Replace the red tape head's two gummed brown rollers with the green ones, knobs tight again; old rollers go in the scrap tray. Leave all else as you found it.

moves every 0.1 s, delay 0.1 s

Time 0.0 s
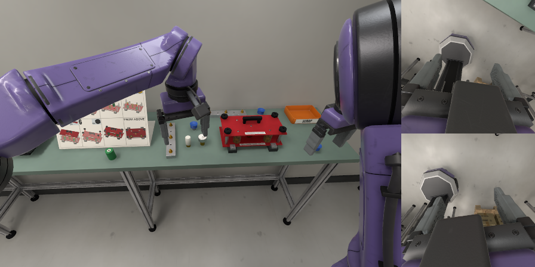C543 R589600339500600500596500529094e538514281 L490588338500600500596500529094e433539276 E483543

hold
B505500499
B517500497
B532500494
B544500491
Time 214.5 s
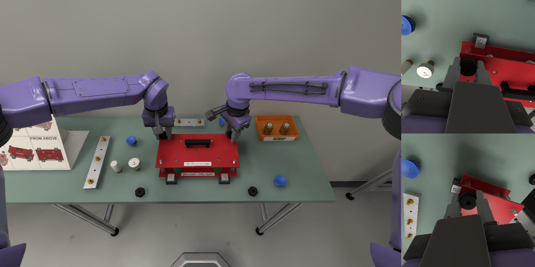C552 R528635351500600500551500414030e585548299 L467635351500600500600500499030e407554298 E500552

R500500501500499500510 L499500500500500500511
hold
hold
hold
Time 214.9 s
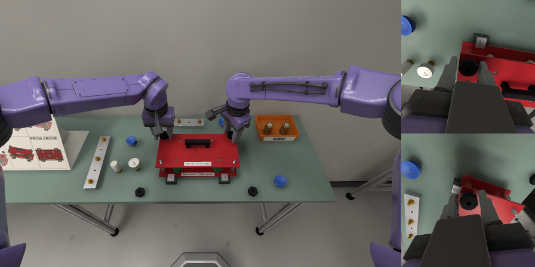C552 R528635352500600500551500414040e585548298 L467635351500600500600500498041e407554298 E500552

R500500499500498500500 L501499500500498500500
R500500500500480500500 L501499500500480500500
R500500500500456500500e508513502 L501500500500456500500
R500500500500436500500 L500500500500436500500
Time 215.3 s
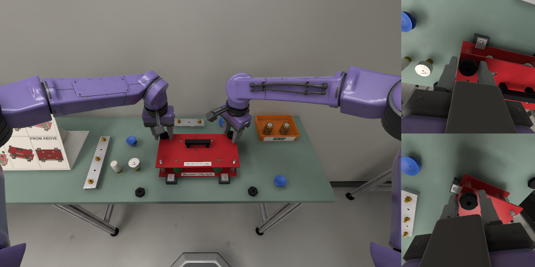C552 R528635352500600500561500421040e585549299 L467635351500600500599500510041e407554298 E500552

R500500500500427500500e513522502 L500500500500427500500
R500500500500424500500 L500500500500424500500
R500500500500423500500e510523502 L500500500500423500500
R500500500500423500500 L500500500500423500500
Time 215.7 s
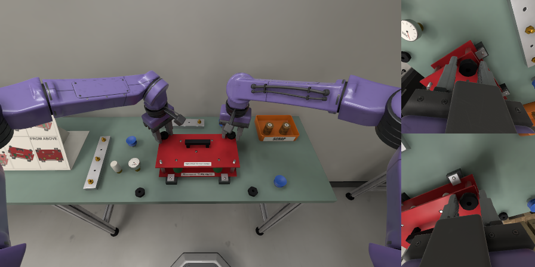C552 R528635351500600500600500492040e588555299 L467635351500600500560500580041e407555298 E500552

R501500500500423500500e508521501 L500500500500423500500
R501500500500423500500 L500500500500423500500
R500500500500423500500e507521500 L500500500500423500500
R500500500500423500500 L500500499500423500500
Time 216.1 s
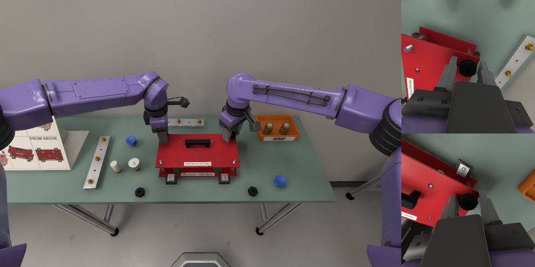C552 R528635351500600500569500573040e591562300 L467635351500600500475500597041e406556298 E500552

R500500500500424500500e505521500 L500500499500423501500
R500500500500424500500 L499500500500423501500
R500500500500423500500e503520500 L500500500500423500500
R500500500501423500500 L500499500500423500500
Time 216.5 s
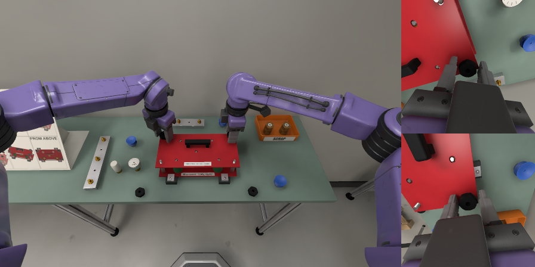C552 R528635352500600500487500599040e593569300 L467635351500600500409500541041e406558298 E500552

R500500500501423500500e503519499 L500500500500423500500e499502500
R500500500500423500500 L500500500500423500500e497507500
R501500500500423500500 L500500500500423501500
R500500500500423500500e500519499 L500500499500423500500
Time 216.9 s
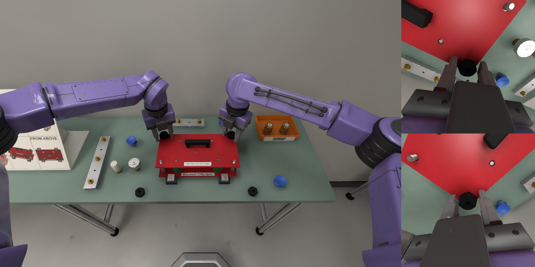C552 R528635352500600500415500552040e593575300 L467635351500600500411500455041e405559298 E500552

R500500500500423500500 L500500500500423500500
R500500499500423500500 L500500499500423500500
R500500500500423500500e498517499 L500500500500423500500
R500501499500423500500 L500500500500423500500
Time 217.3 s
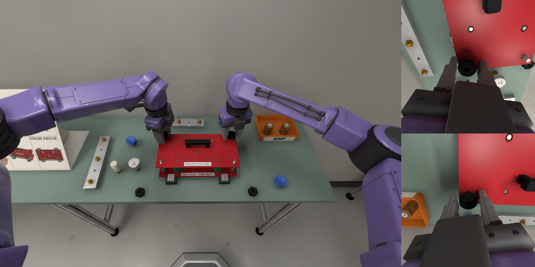C552 R528635351500600500406500466040e593580299 L467635351500600500479500402041e404562298 E500552

R500501500500425501500e497519499 L500500500500424500500
R500500500500443501500 L500500500500443500500
R500500500500468500460 L500500500500467500460
hold
